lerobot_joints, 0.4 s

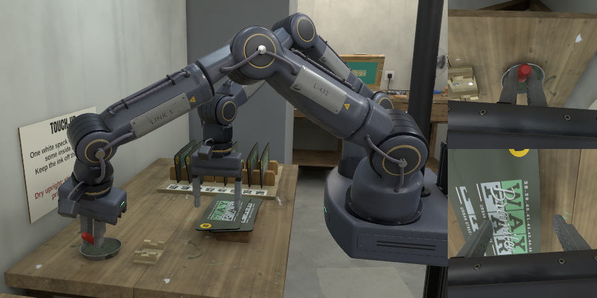R joints -44 63 1 74 -18 58 146, 432 164 52, 1 0 -100, 100 1 1, 84. L joints 7 54 -38 56 36 65 46, 621 399 56, 22 -26 -94, 97 0 22, 12. Torso joints 470. Base. Camera 227 1068 415, 20 -95 -24, -98 -20 -1
{"right_j1.pos": -44.1, "right_j2.pos": 62.9, "right_j3.pos": 0.7, "right_j4.pos": 73.7, "right_j5.pos": -18.0, "right_j6.pos": 58.4, "right_j7.pos": 145.5, "right_grip.pos": 76, "left_j1.pos": 6.8, "left_j2.pos": 54.5, "left_j3.pos": -38.4, "left_j4.pos": 56.4, "left_j5.pos": 35.9, "left_j6.pos": 65.4, "left_j7.pos": 45.5, "left_grip.pos": 10, "t1.pos": 470.4, "forward.pos": 0.0, "left.pos": 0.0, "turn_left.pos": 0.0}

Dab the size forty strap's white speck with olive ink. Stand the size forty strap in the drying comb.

{"right_j1.pos": -40.8, "right_j2.pos": 63.5, "right_j3.pos": 2.8, "right_j4.pos": 71.6, "right_j5.pos": -14.9, "right_j6.pos": 60.6, "right_j7.pos": 143.3, "right_grip.pos": 76, "left_j1.pos": 6.4, "left_j2.pos": 54.1, "left_j3.pos": -38.7, "left_j4.pos": 56.7, "left_j5.pos": 35.6, "left_j6.pos": 65.3, "left_j7.pos": 45.8, "left_grip.pos": 0, "t1.pos": 470.3, "forward.pos": 0.0, "left.pos": 0.0, "turn_left.pos": 0.0}
